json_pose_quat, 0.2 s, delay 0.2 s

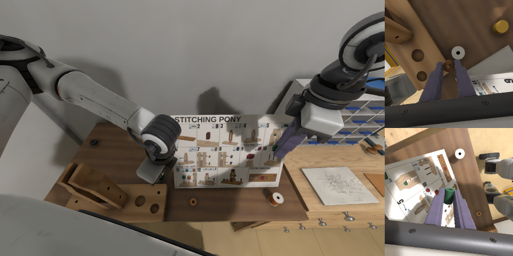R 409 -162 251, 1 0 -100, -97 24 -1, 18. L 305 188 111, 4 25 -97, 99 -15 0, 24. Base. Head 15 47. Camera 147 21 559, 66 18 -73, 26 -97 0
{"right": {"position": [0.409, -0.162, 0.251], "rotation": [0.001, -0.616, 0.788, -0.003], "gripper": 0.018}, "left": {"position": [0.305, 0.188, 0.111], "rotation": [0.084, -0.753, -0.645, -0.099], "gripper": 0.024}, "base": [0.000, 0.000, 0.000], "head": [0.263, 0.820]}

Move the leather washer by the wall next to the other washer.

{"right": {"rotation": [0.001, -0.616, 0.788, -0.002], "gripper": 0.000}, "left": {"position": [0.257, 0.112, 0.049], "rotation": [0.093, -0.689, -0.713, -0.091], "gripper": 0.000}, "head": [0.262, 0.820]}
